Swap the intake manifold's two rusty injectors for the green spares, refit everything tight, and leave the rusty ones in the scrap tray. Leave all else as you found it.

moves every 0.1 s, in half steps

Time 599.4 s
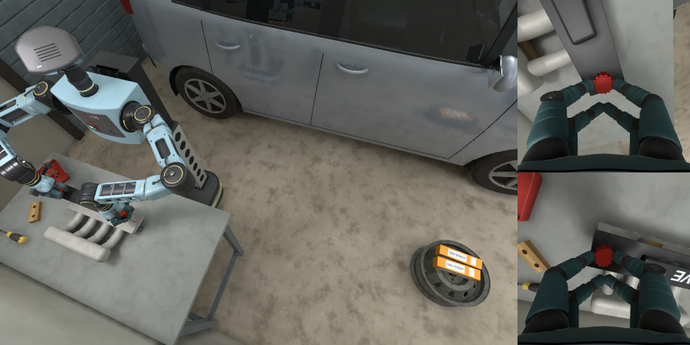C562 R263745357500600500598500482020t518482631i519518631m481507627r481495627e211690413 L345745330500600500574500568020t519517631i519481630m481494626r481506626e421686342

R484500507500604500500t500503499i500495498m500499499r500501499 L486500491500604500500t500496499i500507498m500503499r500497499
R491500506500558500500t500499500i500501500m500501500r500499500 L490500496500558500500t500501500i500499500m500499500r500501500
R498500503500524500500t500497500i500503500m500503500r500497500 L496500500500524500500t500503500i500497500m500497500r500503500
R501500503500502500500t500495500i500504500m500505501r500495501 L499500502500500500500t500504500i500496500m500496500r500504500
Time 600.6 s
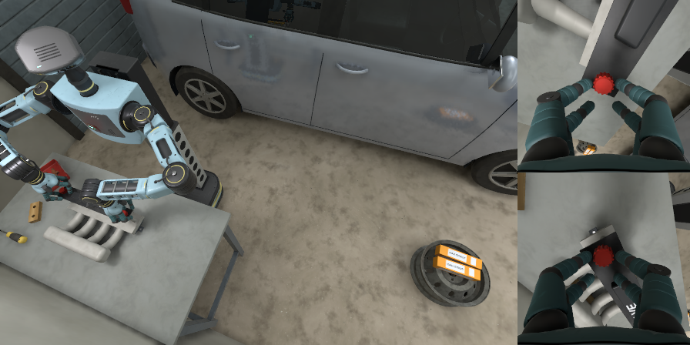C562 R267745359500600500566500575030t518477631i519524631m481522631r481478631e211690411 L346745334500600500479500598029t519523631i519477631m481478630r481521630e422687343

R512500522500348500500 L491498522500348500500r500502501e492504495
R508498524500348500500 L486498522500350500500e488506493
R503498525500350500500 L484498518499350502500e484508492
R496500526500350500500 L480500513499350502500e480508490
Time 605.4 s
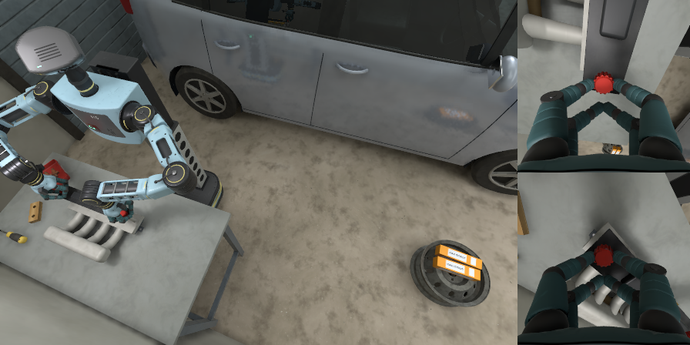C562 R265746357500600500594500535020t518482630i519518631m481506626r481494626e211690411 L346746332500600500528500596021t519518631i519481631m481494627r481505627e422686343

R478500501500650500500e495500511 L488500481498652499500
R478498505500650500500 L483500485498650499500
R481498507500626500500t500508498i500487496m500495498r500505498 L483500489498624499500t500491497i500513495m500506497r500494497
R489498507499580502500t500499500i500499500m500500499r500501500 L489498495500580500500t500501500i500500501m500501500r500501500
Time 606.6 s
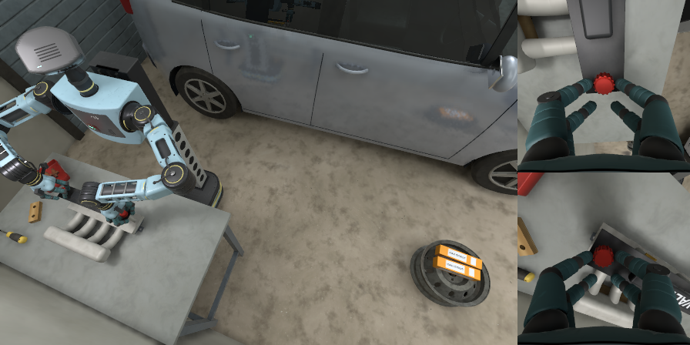C562 R265746357500600500595500530029t519478631i519523631m481519630r481481630e211691412 L346746332500600500533500594029t519523631i519477631m481481630r481519630e421686343

R520498513500350500500t500499500m500505502r500495502 L503498525500348500500
R517498518500350500500 L498498525500348500500r500503501
R515500521500348500500 L494498525500348500500
R509500522500348500500 L491500522499350502500m500499500e493500496
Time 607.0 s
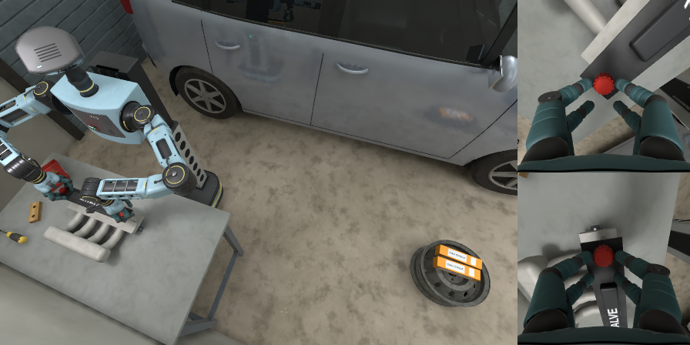C562 R268746360500600500538500593030t519477631i519523631m481522631r481478631e211689411 L345746336500600500448500586030t519523631i519477631m481478631r481523631e421688343

R506500525500348500500r500499500 L486500519499350502500
R500500526500350500500 L482500517500350500500
R494498525500350500500 L479498511500348500500
R488498523500350500500e492490521 L477500507500348500500
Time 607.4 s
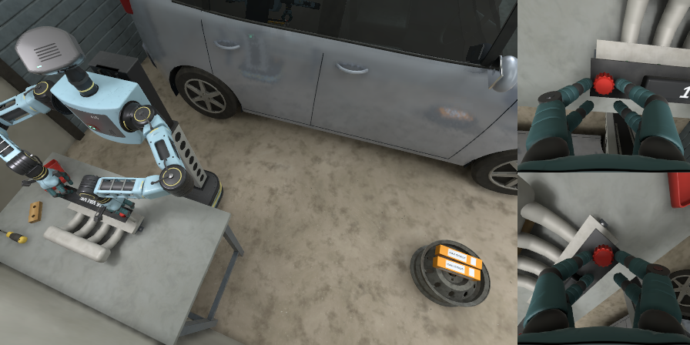C562 R268746364500600500453500588030t519477631i519523631m481523631r481477631e210689413 L342746338500600500401500515030t519523631i519477632m481477631r481523631e419688342

R486498519500350500500e492488521 L476500501500348500500
R482500517500350500500e490486524 L479498496499348502500
R481500512500348500500 L480498490499350502500
R479500508500348500500 L484500488499350502500
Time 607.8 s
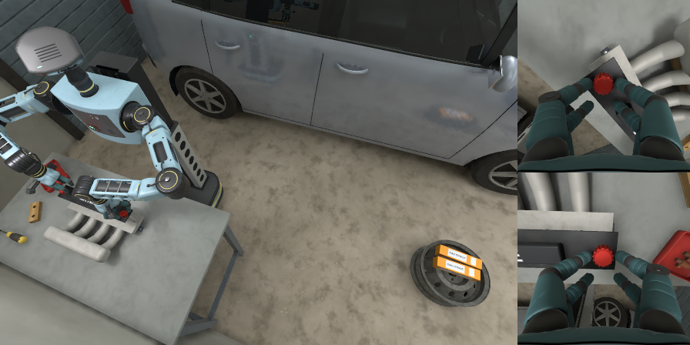C562 R265746366500600500402500520030t519477631i519523631m481523631r481477631e209687417 L338746337500600499425500434030t519523631i519477632m481477631r481523631e415690340

R477498502500348500500 L486500484500350500500e485504493
R478498498500350500500 L491500480500348500500e489502495
R479498492500350500500 L497498479500348500500e497502498
R482500487500350500500 L501498479499348502500e500502500
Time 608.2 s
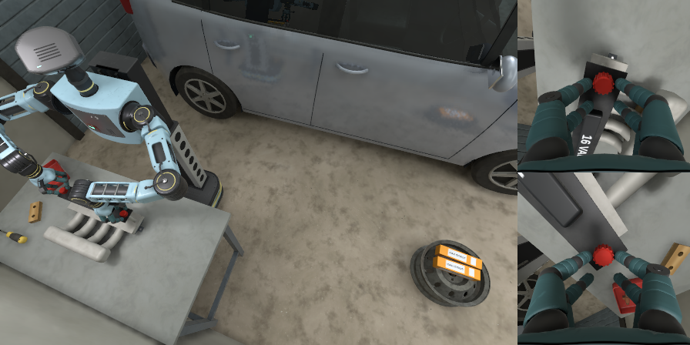C562 R261746365500600500422500438030t519477631i519523631m481523631r481477631e208686420 L337746333500600500503500400030t519523631i519477632m481477631r481523631e413691339

R486500484500348500500 L506498480499350502500
R490498482499348502500 L510500480499350502500
R496498481499348502500t500504500i500495500m500495500r500505500 L515500483500350500500t500495500i500506500m500504501r500495500
R499498478500350500500 L520500487502348501500
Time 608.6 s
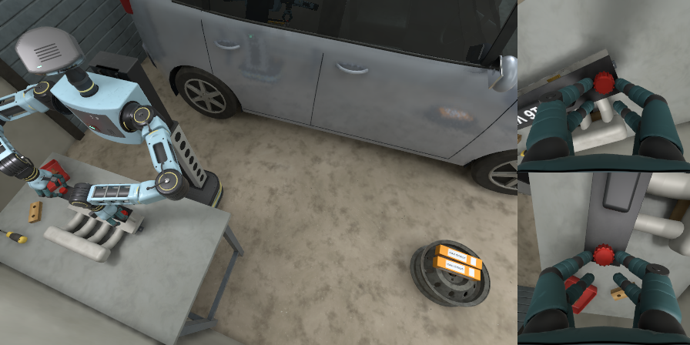C562 R259745362500600500498500400026t519479631i519521631m481521631r481479631e208686419 L338746330500600500579500438025t519521631i519479632m481479631r481521631e414692340

R504500482500376500500t500504500i500495500m500495500r500505500e506492480 L520500491500374500500t500495500i500506500m500505500r500495500
R504500490500422500500t500504500i500501500m500496500r500504500e503492488 L512498496500422500500t500499499i500503499m500502499r500499499
Rt500503499i500494498m500495498r500505498e501494494 Lt500494497i500512495m500510496r500491496
Rt500508497i500485495m500487495r500513495 Lt500488495i500521491m500518493r500482493
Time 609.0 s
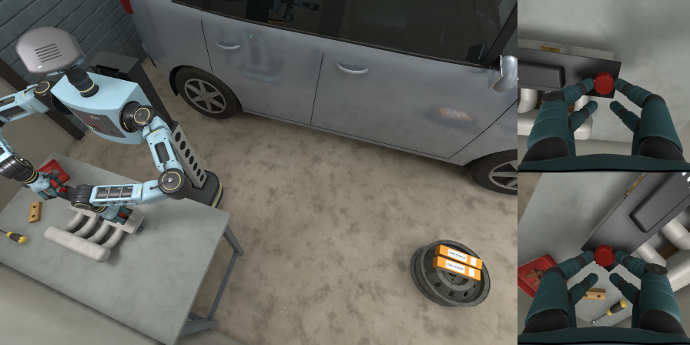C562 R260746360500600500541500409023t519481631i519520631m481515630r481485630e209685417 L340746329500600500598500479021t519519630i519481631m481486629r481515629e416693341

Rt500513494i500475489m500480490r500520490 Lt500484494i500526488m500521490r500478490
Rt500514494i500474489m500481491r500519491 Lm500515493r500485493
R501498503500508500500t500515495i500474489r500513494 L501498503499508502500t500484494r500490495
R499498509500548500500 L494498506500548500500i500526488
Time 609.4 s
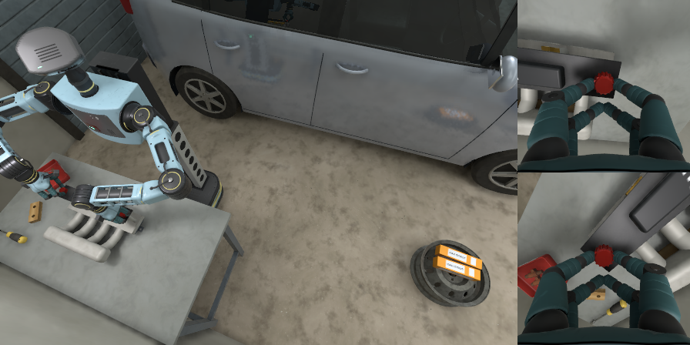C562 R260746360500600500539500408020t519482630i519518631m481505626r481494626e209685417 L340746329500600500597500476020t519518630i519482631m481494626r481506626e416693341

R497498517500594500500 L487498509500594500500
R500498523500628500500t500515494 L484498514500630500500e484492492
R503498525500644500500 L484498518500644500500e482488491
R508498524500650500500 L488498523500650500500
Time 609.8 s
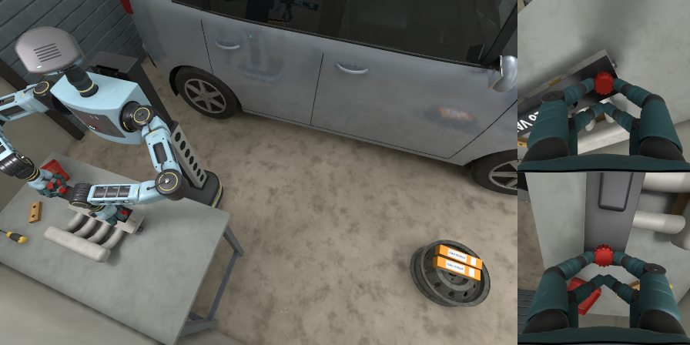C562 R260746363500600500469500405020t519482630i519518631m481506627r481494627e208685419 L338746331500600500557500418020t519518630i519482631m481494626r481506626e414692340

R512500522500650500500 L492498524498650499500
R516500520500650500500 L498498525498650499500
R521498516500650500500 L503498525500650500500
R522498509500652500500 L508498524500650500500
